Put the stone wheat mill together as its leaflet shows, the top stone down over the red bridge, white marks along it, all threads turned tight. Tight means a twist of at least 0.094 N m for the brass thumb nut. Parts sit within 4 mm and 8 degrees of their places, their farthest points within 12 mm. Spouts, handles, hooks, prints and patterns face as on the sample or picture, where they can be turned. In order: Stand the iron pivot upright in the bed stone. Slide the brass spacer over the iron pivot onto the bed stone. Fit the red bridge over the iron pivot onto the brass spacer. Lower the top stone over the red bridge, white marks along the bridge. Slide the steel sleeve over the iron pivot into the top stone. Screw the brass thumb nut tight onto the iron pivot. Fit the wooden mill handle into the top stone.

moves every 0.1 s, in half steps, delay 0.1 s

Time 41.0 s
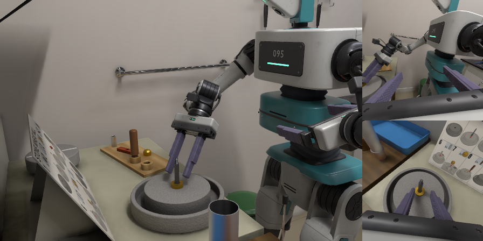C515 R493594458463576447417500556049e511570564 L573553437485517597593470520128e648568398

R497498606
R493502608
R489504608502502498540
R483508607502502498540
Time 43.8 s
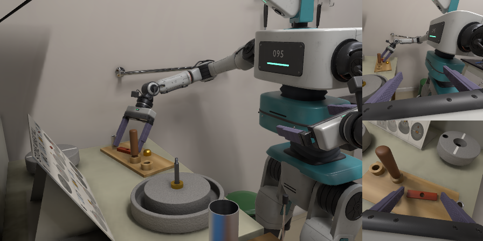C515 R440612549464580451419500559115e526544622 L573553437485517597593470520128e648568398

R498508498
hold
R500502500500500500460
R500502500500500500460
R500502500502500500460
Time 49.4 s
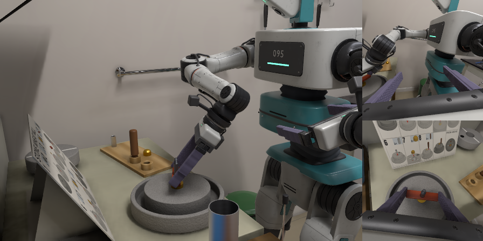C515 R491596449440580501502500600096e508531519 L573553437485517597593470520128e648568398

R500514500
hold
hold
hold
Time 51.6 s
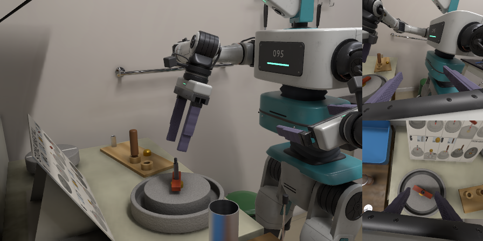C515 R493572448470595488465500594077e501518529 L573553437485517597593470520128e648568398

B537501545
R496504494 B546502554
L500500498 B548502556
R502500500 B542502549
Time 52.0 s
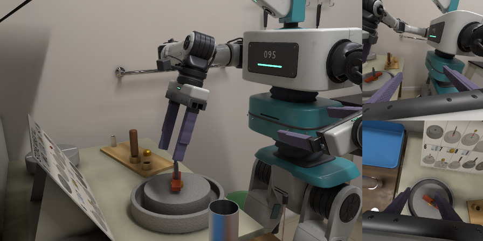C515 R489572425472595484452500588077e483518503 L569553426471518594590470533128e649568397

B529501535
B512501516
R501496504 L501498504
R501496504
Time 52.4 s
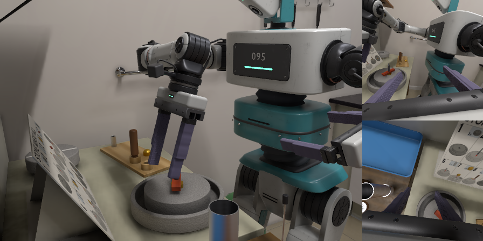C515 R487572410473595482444500583077e477518491 L567553417463517591586470540128e650568397

hold
hold
hold
hold
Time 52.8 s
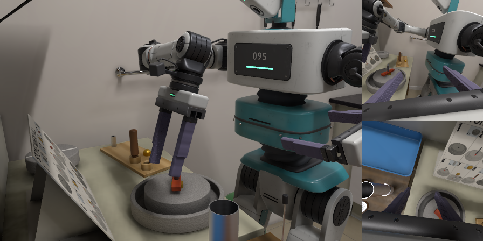C515 R488572411473595482445500583077e477518492 L568553418464517591586470540128e650568397

R492502511500496500500
R479504524500492498500
R462508546503488496500
R449510561503484495500
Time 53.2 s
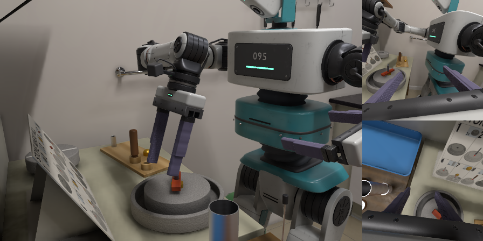C515 R485572415474595481441500581077e473519498 L568553418464517591586470540128e650568397

R439514571505480495500
R433516579505476495500
R433516582505476495500
R431514582505478495500
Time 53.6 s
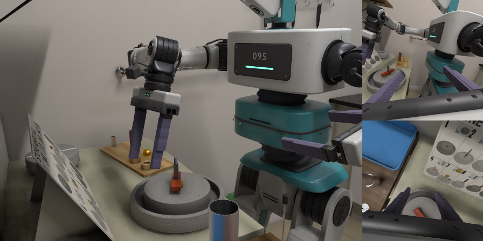C515 R471575431481596480429500570077e463522518 L568553418464517591586470540128e650568397

R431514580507478495500
R431514580507476495500
R433514582507476495500
R433514582507478497500
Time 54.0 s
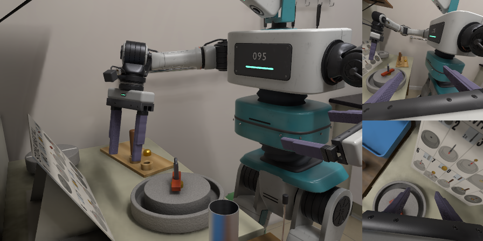C515 R458578446487597481419500559077e460524533 L568553418464517591586470540128e650568397

R431514582507478497500
R431514582507476497500
R431516582507476497500
R431516582509476498500
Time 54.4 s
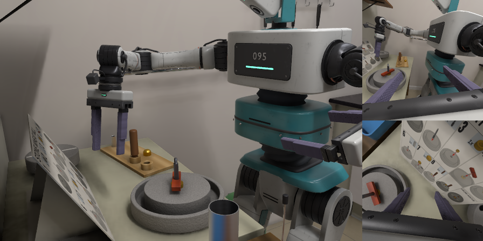C515 R443581464493598484410501544077e461525549 L568553418464517591586470540128e650568397

R431514582509476498500
R431512582506478499500
R431514582506478499500
R431516582508476500500
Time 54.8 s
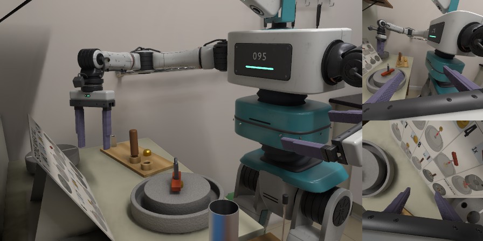C515 R426584485497599488403501526077e462526559 L568553418464517591586470540128e650568397

R431518582508476500500
R431518582508476502500
R431522582508476502500
R431528582508476502500
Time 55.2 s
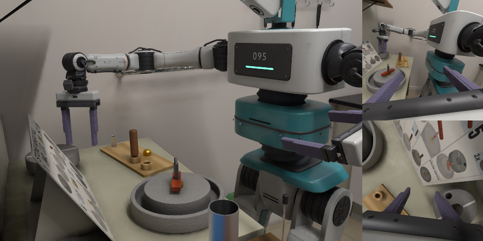C515 R410588503500600493400500508077e463526561 L568553418464517591586470540128e650568397

R434532577508478502500
R439532571508480502500
R452526556506482501500
R466518538504488503500
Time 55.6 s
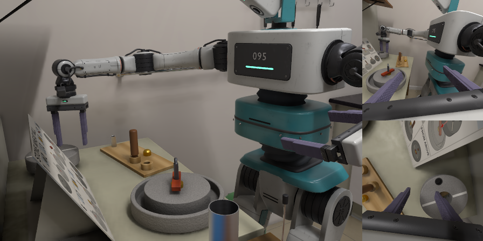C515 R398594518501600498400501494077e462527557 L568553418464517591586470540128e650568397

R482510519504494503500
hold
hold
hold
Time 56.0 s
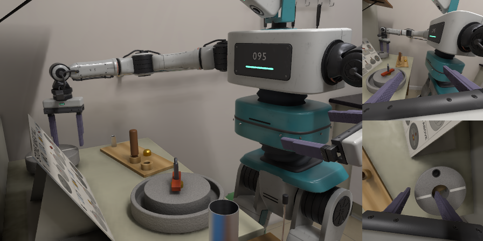C515 R394597523500600500401500488077e462528555 L568553418464517591586470540128e650568397

R498518500
R496538499
R498548500
R498542500
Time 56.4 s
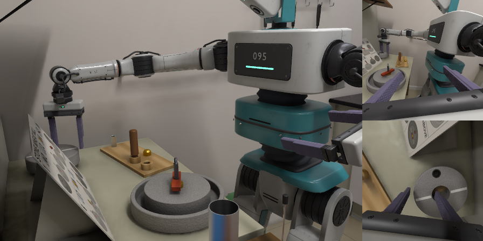C515 R393602523500600500401500488077e462530553 L568553418464517591586470540128e650568397

R500526500
hold
hold
R500500500500500500460
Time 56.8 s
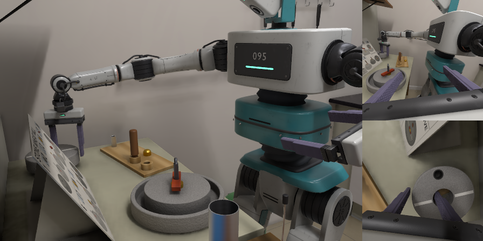C515 R393607523500600500401500488077e462532553 L568553418464517591586470540128e650568397

R500500500500500500460
R500500500500500500460
R500500500500500500460
R502500500500500500490
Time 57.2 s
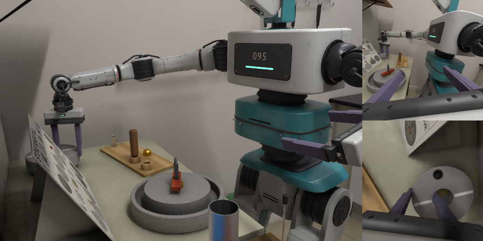C515 R393607523500600500401500488063e462532553 L568553418464517591586470540128e650568397

R502500500500500500490
R502500500500500500490
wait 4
R504478501500504500500
R509458498500510500500
R526434493500522502500
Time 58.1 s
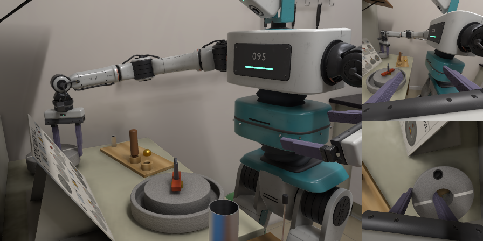C515 R394606523502600500401502490063e462532553 L567553418464518591586470540128e650568397

R542416482498534508500
R556392476497536516500e517462589
R565402480497534514500e522466584
R568422477499534514500e521476567
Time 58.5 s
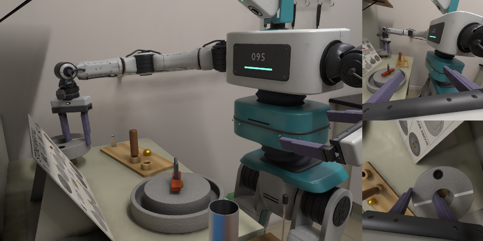C515 R405594520505600501401505515063e463527562 L567553418464518592586470540128e650568396

R569436471500536510500e520484551
R567436462500536510500e514486533
R566436454502534513500e508484520
R564442445502534513500e503486507
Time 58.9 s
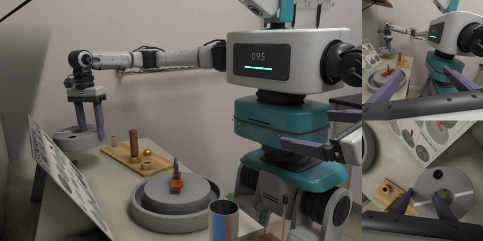C515 R423584513505600500411505546063e467524572 L567553418464518592586470540128e650568397

R559448438502534513500e496488491
R554454433504534513500e490488478
R553458429504534511500e487492465
R553460429504534509500e484488458
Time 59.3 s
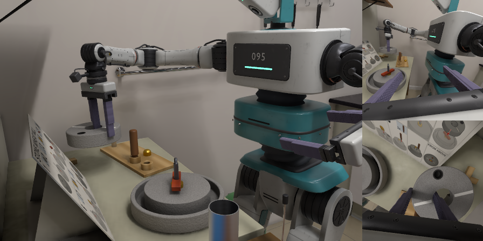C515 R435580499504600498428505569063e465524568 L567553418464518592586470540128e650568397

R552462431506534509500e484490448
R552462433508534510500e483488444
R552462431507534507500e484484438
R552464431507534507500e487488432
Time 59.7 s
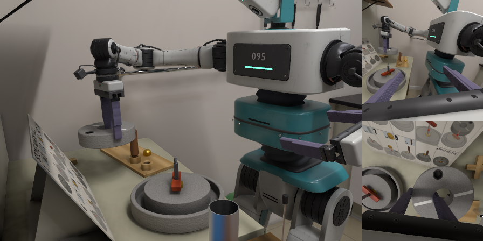C515 R446576484503600497450505587063e462523558 L567553418464518592586470540128e650568397

R552466431509534506500e486486426
R554466433509534506500e489484420
R554466433509534504500e494482417
R554464435509534504500e497480412
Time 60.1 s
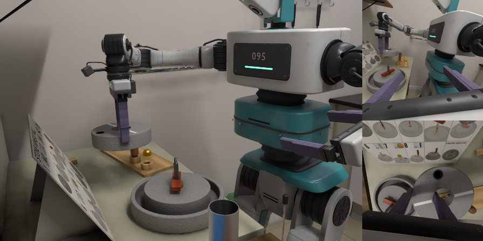C515 R458574469502600496476505597063e460522545 L567553418464518592586470540128e650567397

R554466435510534502500e501476413 Le500498500
R554468435510534502500e506476409
R558472436510534502500e510476410 Le500504500
R559476438510536502500e516476409
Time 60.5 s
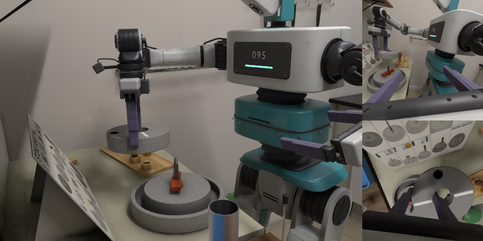C515 R469571453500600495504505600063e461520530 L567553418464518591586470540128e650567397

R561480441510536500500e519484412
R561482441511534498500e526474409
R562488445511532496500
R554490456511528498500
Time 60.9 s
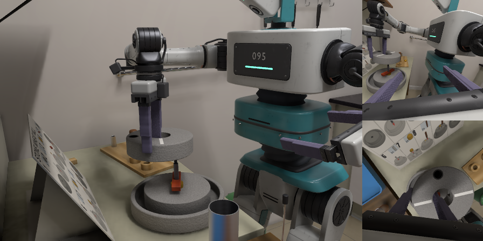C515 R482572440499600496531504595063e465519514 L567553418464517592586470540128e650568396

R541486469509520498500
R520486490511510496500
hold
R500480508
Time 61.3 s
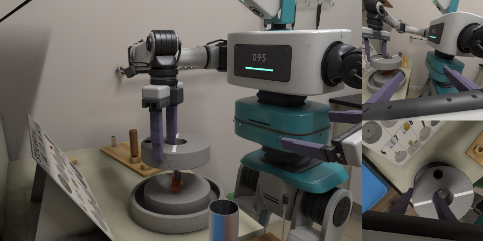C515 R487573435498600496540504591063e467518509 L567553418464517592586470540128e650568396

R503480507509500496500
R505480505513500494500
R503480505516500493500
hold
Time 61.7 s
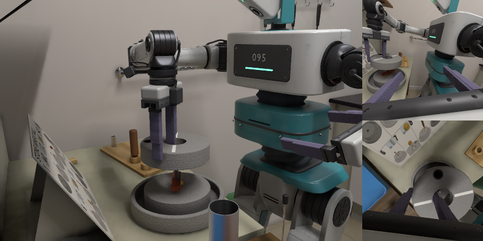C515 R487573435499600498540502592063e467518508 L567553418464517592586470540128e650568396

R501480506511500494500
R503480507
hold
R505480503513502496500
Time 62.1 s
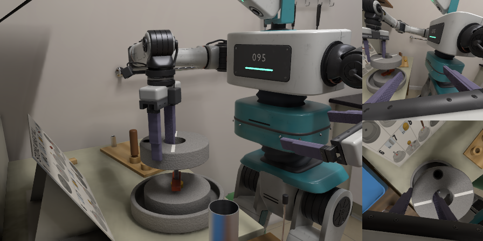C515 R487573435500600499540501592063e468518508 L567553418464517592586470540128e650568396

hold
R505488505
R506504509509502494500
R506522511
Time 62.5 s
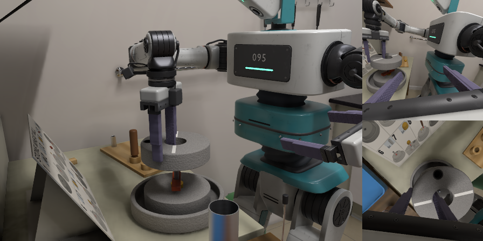C515 R487574435500600500541500591063e468518507 L567553418464517592586470540128e650568396

R504532509
R503534505
R503532505
R503524507
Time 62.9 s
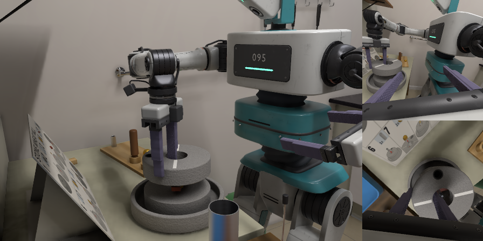C515 R487586436501600499541500591063e467525508 L567553418464517591586470540128e650568396

R503512507
R503504505
R503502505
R503502505
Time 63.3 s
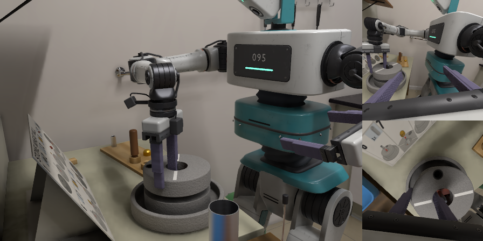C515 R487592436501600500542500591063e467527508 L567553418464517591586470540128e650568396

R503504505
R503498507
R505490507
hold
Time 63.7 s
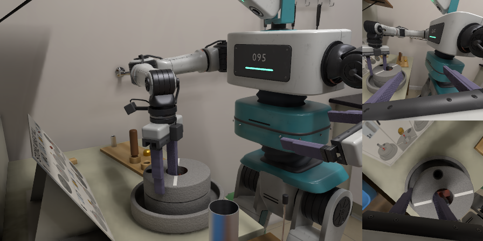C515 R487595436501600501541499591063e468529508 L567553418464517591586470540128e650568396

hold
hold
R502506502498502502510
R500506502498502502507
hold
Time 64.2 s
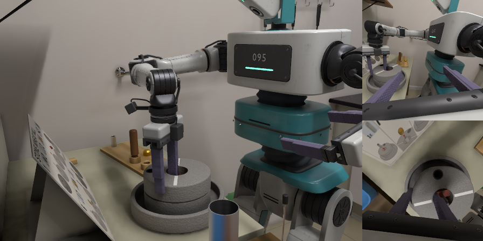C515 R487595436499600498542502591064e467529509 L568553418464517591587470540128e650568396

hold
hold
hold
hold
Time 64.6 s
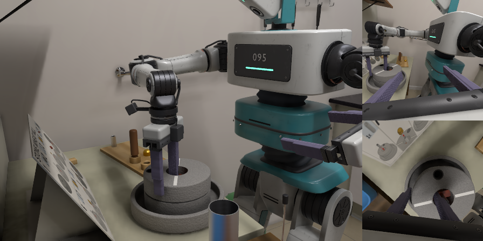C515 R487596436500600500542500591070e467529509 L568553418464517591586470540128e650568396

hold
R500480500
R500456500
R498428500502498502500
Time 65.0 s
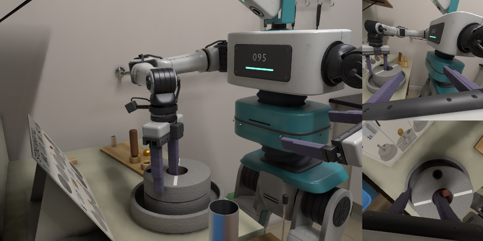C515 R487593436500600500542500591070e467529509 L568553418464517591586470540128e650568396

R495408503502496502500
R490402520503490507500
R479410543504484509500e491440527
R466440569506484511500e483440554
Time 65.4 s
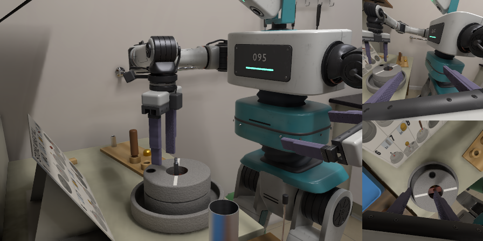C515 R486574439496600501537500593070e467519509 L568553418464517592587470540128e650568396

R458470589506484511500
R453494601504482511500e477478593
R453506603504482513470e482482600
R453510603504482513500e490488602
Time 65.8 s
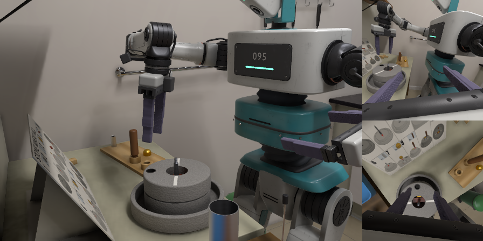C515 R475568461485599503523501597070e462509531 L568553418464517591586470540128e650568397

R453510601504484511500
R453510601504484511500
R453510601504484513500
R454510599504482513500
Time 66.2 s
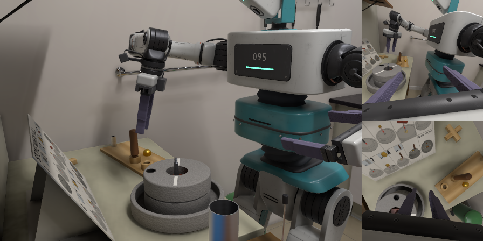C515 R465571483476597502510501599040e462511555 L568553418464517591586470540128e650568397

R454510599504482513500
R454510599502484513500
R454510599502484513500
R454510599501484515500
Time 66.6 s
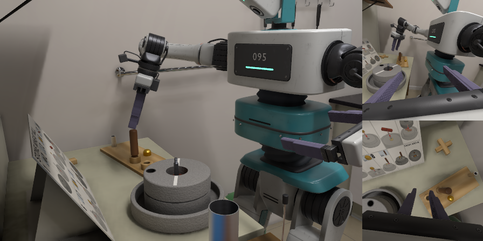C515 R455573505467594499497500600040e471516581 L568553418464517591586470540128e650568397

R454510599499484514500
R456508599500482512500
R456508599500482512500
R454510599499484514500
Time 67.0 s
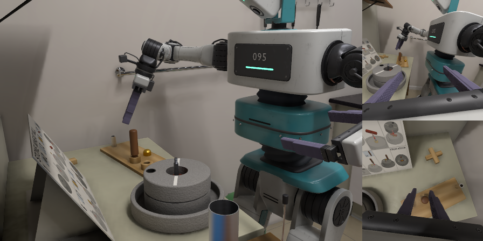C515 R446575524459591493485501599040e486520599 L568553418464517591586470540128e650568397

R454514599499484514500e617520566
R454522597497482514500e611520548
R457532591497482514500e603516537
R460544588498482512500e589514526
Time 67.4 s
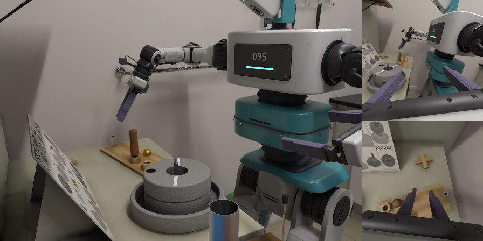C515 R435580547451586485471500596040e516525615 L568553418464517591586470540128e650568397

R461552582496482511500e572510516
R465562575496484511500e549508508
R471564566498486512500
R478552551498488512500
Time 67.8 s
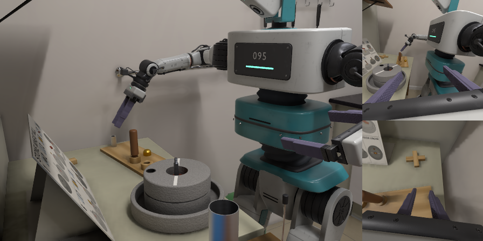C515 R427593564446581476459500591040e528527617 L568553418464517591586470540128e650568397

R485536534498492508500
R491518516499496504500
R497504505
hold
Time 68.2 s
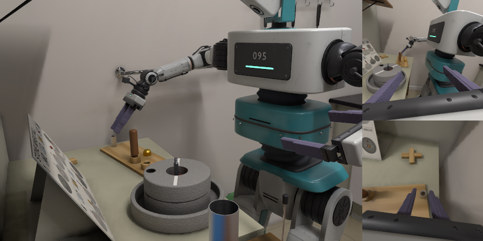C515 R425598569444579473456500590040e529527618 L568553418464517591586470540128e650568397

hold
hold
hold
R491518496
R482534496
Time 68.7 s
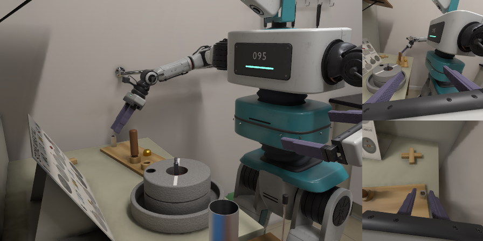C515 R425598569444579473456500590040e529527618 L568553418464517591586470540128e650568397

R482542496
R487538495e476508495
R493522496
R498508500
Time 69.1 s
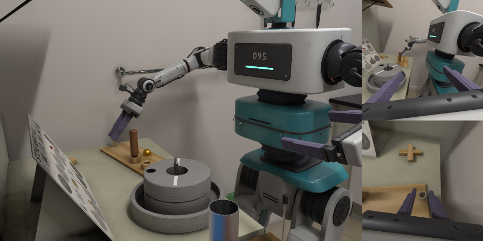C515 R422607568445579473456500590040e523528617 L568553418464517591586470540128e650568397

hold
R500500500500500500460
hold
hold
hold
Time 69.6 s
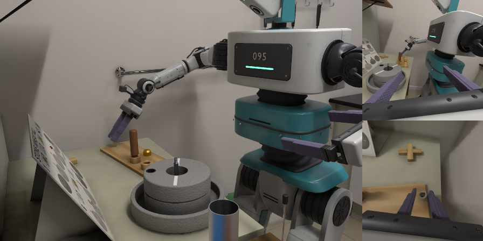C515 R422607568444579473456500590036e523528617 L568553418464517591586470540128e650568397

hold
hold
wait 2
R501480496500496500500
R504458489500492500500
